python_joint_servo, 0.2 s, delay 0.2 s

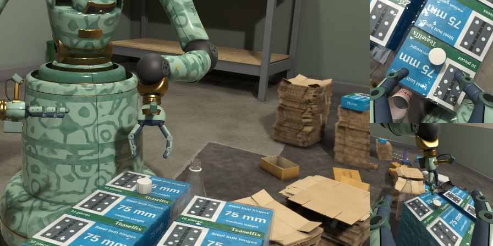R joints 20 29 -6 86 115 -80 -26, 399 -125 498, 11 99 -9, 93 -7 36, 83, tips 0 -49 96, 0 49 97. L joints 41 23 -52 102 16 -73 124, 450 35 418, 43 -16 -89, -36 -93 0, 50, tips 0 31 97, 0 -30 97. Torso joints 44. Camera 1217 -256 730, -87 41 -29, 41 91 5
right.servo_j([0.349, 0.508, -0.105, 1.507, 2.004, -1.394, -0.459])
right.gripper.move(0.083)
right.move_thumb(0.000, -0.049, 0.096)
right.move_index(0.000, 0.049, 0.097)
left.servo_j([0.713, 0.409, -0.914, 1.781, 0.281, -1.273, 2.156])
left.gripper.move(0.050)
left.move_thumb(0.000, 0.031, 0.097)
left.move_index(0.000, -0.030, 0.097)
torso.move(0.044)

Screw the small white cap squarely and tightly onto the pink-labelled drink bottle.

left.servo_j([0.743, 0.344, -0.926, 1.656, 0.298, -1.256, 2.129])
left.gripper.move(0.042)
left.move_thumb(0.000, 0.028, 0.097)
left.move_index(0.000, -0.025, 0.097)
